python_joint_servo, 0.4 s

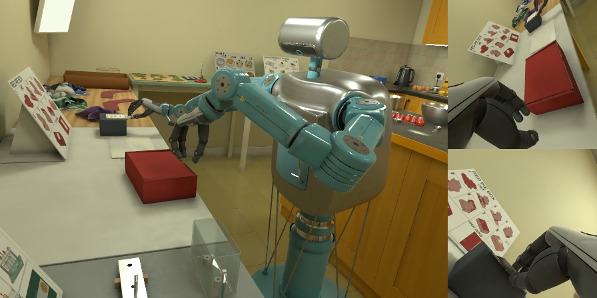R joints 53 83 -67 79 -80 -32 163, 615 -617 85, 80 -23 -56, 57 0 82, 2, tips 16 37 125, 21 53 126, 4 54 126. L joints 92 45 -59 104 84 -76 -1, 558 151 168, 6 2 -100, -57 82 -1, 26, tips 15 -26 124, 21 -68 126, 4 -67 125. Torso joints 189. Base. Camera 784 923 458, -36 -88 -31, -93 35 10
right.servo_j([0.922, 1.442, -1.167, 1.372, -1.397, -0.550, 2.852])
right.gripper.move(0.002)
right.move_thumb(0.016, 0.037, 0.125)
right.move_index(0.021, 0.053, 0.126)
right.move_middle(0.004, 0.054, 0.126)
left.servo_j([1.607, 0.788, -1.036, 1.816, 1.463, -1.323, -0.016])
left.gripper.move(0.026)
left.move_thumb(0.015, -0.026, 0.124)
left.move_index(0.021, -0.068, 0.126)
left.move_middle(0.004, -0.067, 0.125)
torso.move(0.189)
base.move(0.000, 0.000, 0.000)

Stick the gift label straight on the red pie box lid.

right.gripper.move(0.000)
right.move_thumb(0.020, 0.073, 0.105)
right.move_index(0.019, 0.027, 0.112)
right.move_middle(0.005, 0.043, 0.119)
left.servo_j([1.607, 0.788, -1.036, 1.816, 1.462, -1.323, -0.015])
left.move_index(0.021, -0.067, 0.125)
left.move_middle(0.004, -0.066, 0.125)
